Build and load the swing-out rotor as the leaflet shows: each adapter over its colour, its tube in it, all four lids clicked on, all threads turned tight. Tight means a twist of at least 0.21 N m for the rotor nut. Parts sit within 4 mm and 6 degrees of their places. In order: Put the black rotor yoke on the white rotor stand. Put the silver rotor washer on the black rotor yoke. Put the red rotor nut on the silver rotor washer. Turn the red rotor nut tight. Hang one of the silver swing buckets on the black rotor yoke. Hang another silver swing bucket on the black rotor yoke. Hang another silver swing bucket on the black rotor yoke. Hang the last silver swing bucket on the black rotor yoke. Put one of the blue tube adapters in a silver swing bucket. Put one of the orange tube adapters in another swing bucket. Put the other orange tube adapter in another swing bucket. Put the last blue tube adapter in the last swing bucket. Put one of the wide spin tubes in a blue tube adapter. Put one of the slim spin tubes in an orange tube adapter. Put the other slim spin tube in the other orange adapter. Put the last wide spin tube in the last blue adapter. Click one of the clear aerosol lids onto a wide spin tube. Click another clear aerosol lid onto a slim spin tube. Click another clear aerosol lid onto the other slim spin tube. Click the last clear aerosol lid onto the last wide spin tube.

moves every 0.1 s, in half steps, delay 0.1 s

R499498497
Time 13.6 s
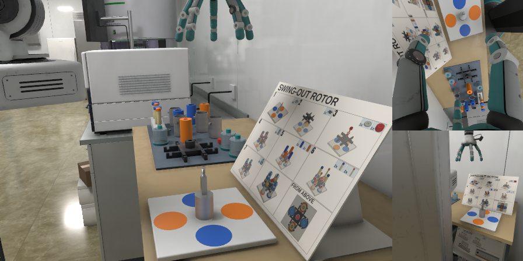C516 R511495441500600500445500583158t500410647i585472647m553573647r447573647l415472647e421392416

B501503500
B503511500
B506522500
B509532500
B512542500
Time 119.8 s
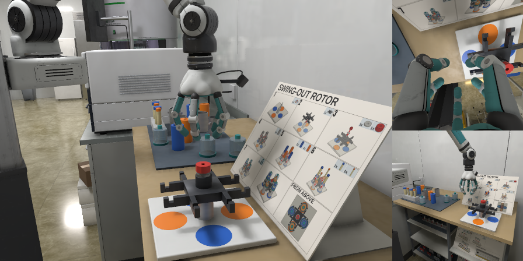C516 R503551438500600500420500440063t500461647i537488646m523532646r477532646l463488646e438414466

R499504608500492500500
R497502607502492501500
R498504605502492501500
R498504605501494498500
R499504606501494498500
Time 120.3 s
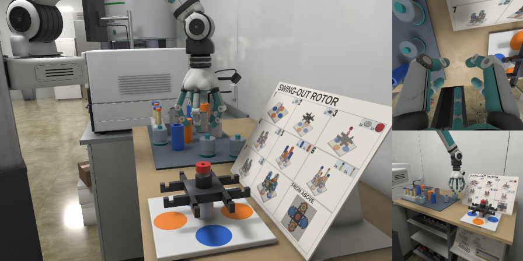C516 R503552465500600500425500434063t500461647i537488646m523532646r477532646l463488646e439412477

R499504606502492501500
R498504605502492501500
R498504605502492501500
R498504603503492499500
R498504603501492498500
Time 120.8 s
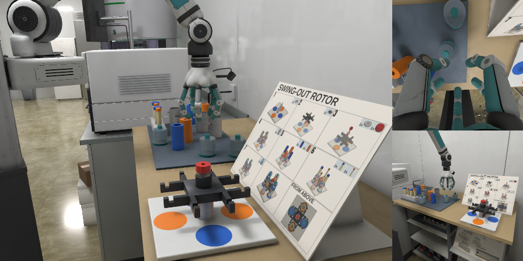C516 R503554494500600500429500429063t500461647i537488646m523532646r477532646l463488646e440411491

R499504606500494500500
R499504606502494501500
R500502604503492499500
R498504603502492501500
R500504604502492501500
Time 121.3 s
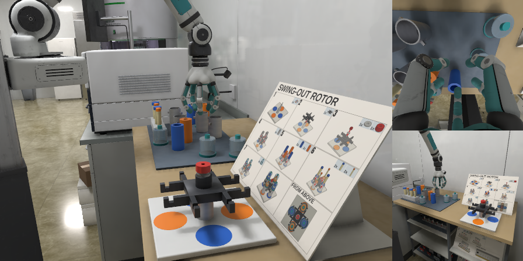C516 R504555524500600500435500424063t500461647i537488646m523532646r477532646l463488646e441414505

R500504604503492499500
R498504603501492498500
R498504603500494500500
R500506604502494501500
R501508602502492501500
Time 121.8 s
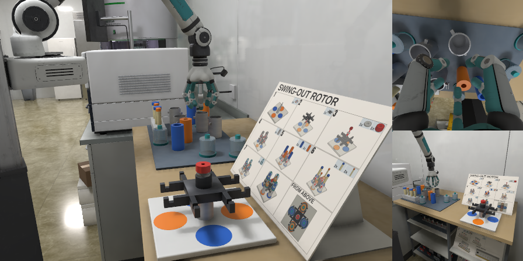C516 R504557556500600499440499420063t500461647i537488646m523532646r477532646l463488646e442422522

R500512593503492499500
R500518578503494499500
R499522554
R500522532500498500500
R499514513
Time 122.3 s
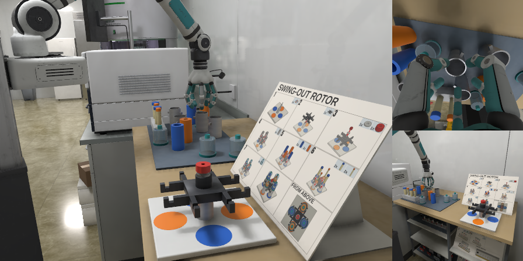C516 R504562574500600500444500417063t500461647i537488646m523532646r477532646l463488646e443429531

hold
R499498497
R499496497
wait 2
R500498496
R500498494
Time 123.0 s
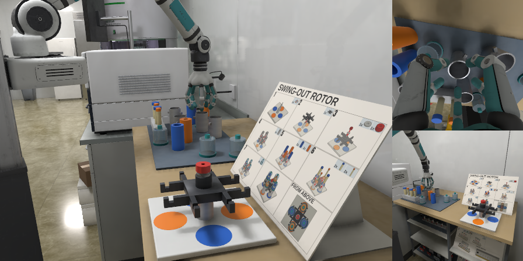C516 R504564576500600500445500417063t500461647i537488646m523532646r477532646l463488646e444431533

hold
hold
hold
R499516497
R500532496502498501500t500502500i499500500m499499500r500499500l501500500
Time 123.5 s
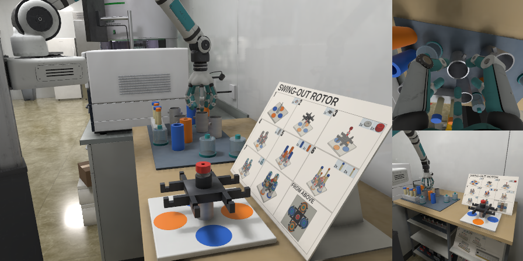C516 R504564575500600500445500417063t500461647i537488646m523532646r477532646l463488646e444431532

R500534496t500505500i496501500m497496500r502496500l504501500
R500526496t500505500
R499514497501500498500t500505500i496501500m497496500l504501500
Rt500505500i496501500m497496500r503497500l504501500
R499498497t500500499i496501500m497496500r503497500l504501500
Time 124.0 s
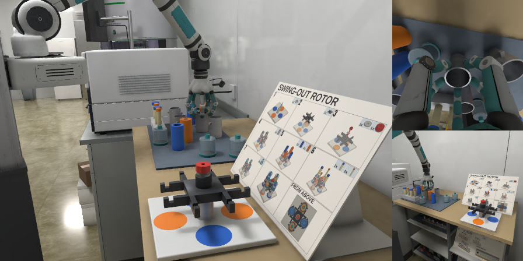C516 R504571575500600500445500416054t500466647i533489646m520528646r479529646l467489646e446435534

Ri496502500m500501500r503497500l504501500
Rt500499500i501500500r502496500l499500500
Rt500507498i492503497m495493497r504494497l507503497
R499494497t500514496i484506493m489485493r509487493l516505493
R499476497t500518493i476508489m486480489r513482489l522507489
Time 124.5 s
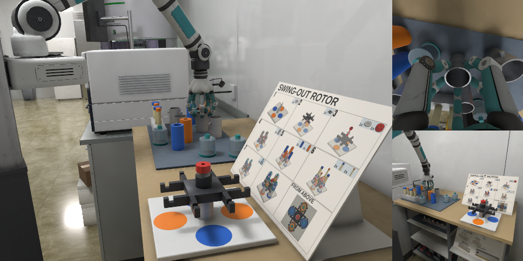C516 R504571575500600500445500416050t500467646i532489647m519527646r481526646l469490646e446435534

R501450498i478507489
R499424497l521506490
R500408489i479507490
R500414459500498500500m487482490
R501432425500496500500
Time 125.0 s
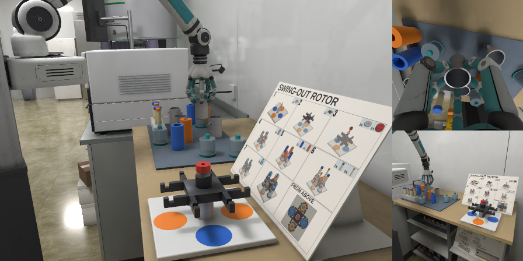C516 R504554574501600501446501416047t500468646i530490646m518526646r482525646l470491646e441426530

R502454401499494502500
R501472392499494502500
R500484390500494500500
R500488390500494500500
R500490390500494500500
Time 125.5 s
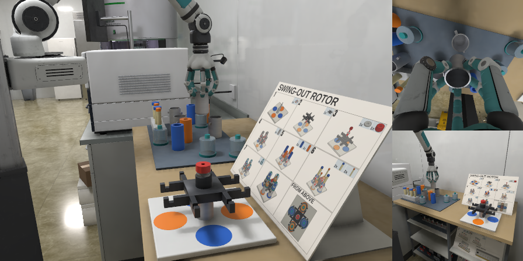C516 R505545546500600501450501413047t500468646i530490646m518526646r482525646l470491646e436414515

R500490390498494499500
R500490390498496499500
R502490390499496502500
R500492390499494502500
R500492392498494499500
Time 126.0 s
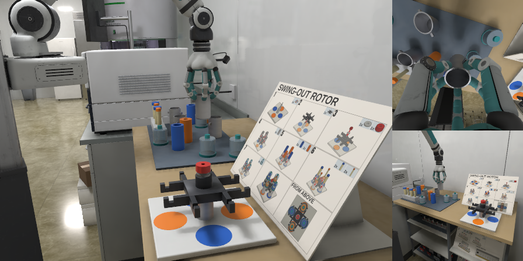C516 R505543516500600501455501411047t500468646i530490646m518526646r482525646l470491646e435409502

R500490392498494499500
R500490390498494499500
R500490390500494500500
R500490392
R500490392498496499500
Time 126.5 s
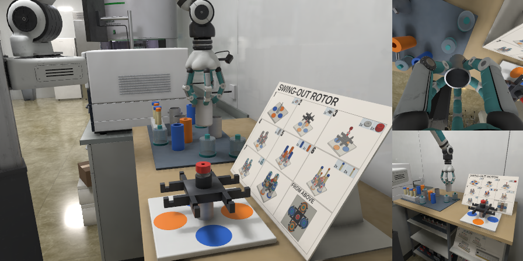C516 R505541486500600502460501408047t500468646i530490646m518526646r482525646l470491646e433406489

R500490392498494499500
R500490392497494501500t500517492r512483491l521505491
R500492392497494501500
R500490392500494500500
R500490392500494500500
